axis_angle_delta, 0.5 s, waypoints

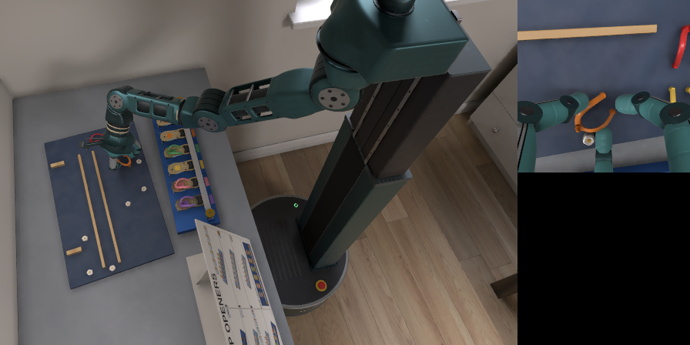R 595 -228 42, 11 -15 -98, -43 -90 9, 35, tips 0 -27 153, 20 11 151, -25 14 152. Base. Camera 419 488 1135, -19 -46 -87, -97 24 9

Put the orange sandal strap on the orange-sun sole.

position: -0.4 -1.1 5.1; rotation: -0.38 0.16 0.91 24.2; gripper: 2.1; thumb: 0.0 0.4 -0.2; index: 0.0 0.0 0.0; middle: 0.4 -0.2 -0.1
base: 0.0 0.0 0.0
